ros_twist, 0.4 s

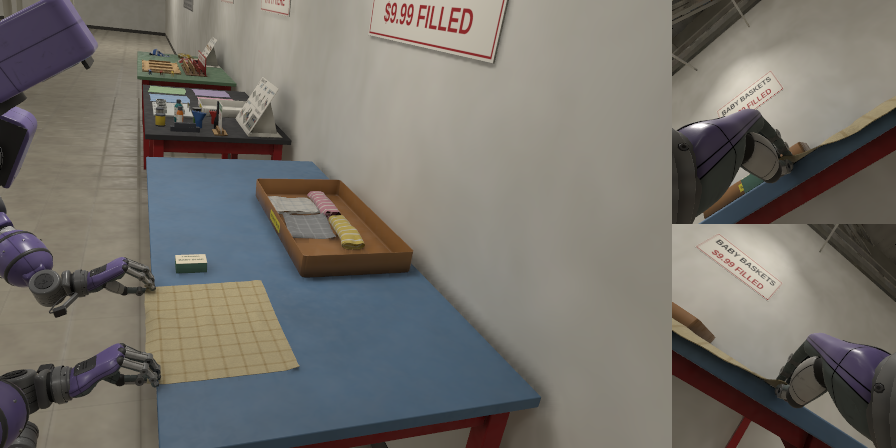R 396 -140 9, 87 0 -48, 48 1 87, 0, tips 15 41 123, 20 54 125, 4 55 124, -13 52 122. L 394 195 9, 87 -1 -49, -49 1 -87, 0, tips 16 -41 123, 21 -54 125, 4 -52 124, -13 -50 122. Base. Camera 384 -1011 694, 34 86 -37, 94 -32 12

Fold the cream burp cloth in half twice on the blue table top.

right_twist: {linear: {x: 0.000, y: 0.000, z: 0.010}, angular: {x: 0.00, y: 0.00, z: 0.00}}
right_gripper: {position: 0.000}
right_thumb: {thumb_x: 0.000, thumb_y: 0.000, thumb_z: 0.000}
right_index: {index_x: 0.000, index_y: -0.003, index_z: 0.000}
right_middle: {middle_x: 0.000, middle_y: -0.004, middle_z: 0.000}
right_ring: {ring_x: 0.000, ring_y: -0.004, ring_z: 0.000}
left_twist: {linear: {x: 0.000, y: 0.000, z: 0.011}, angular: {x: 0.00, y: 0.00, z: 0.00}}
left_gripper: {position: 0.000}
left_thumb: {thumb_x: 0.000, thumb_y: 0.000, thumb_z: 0.000}
left_index: {index_x: 0.000, index_y: 0.000, index_z: 0.000}
left_middle: {middle_x: 0.000, middle_y: 0.000, middle_z: 0.000}
left_ring: {ring_x: 0.000, ring_y: 0.000, ring_z: 0.000}
cmd_vel: {linear: {x: 0.000, y: 0.000}, angular: {z: 0.000}}
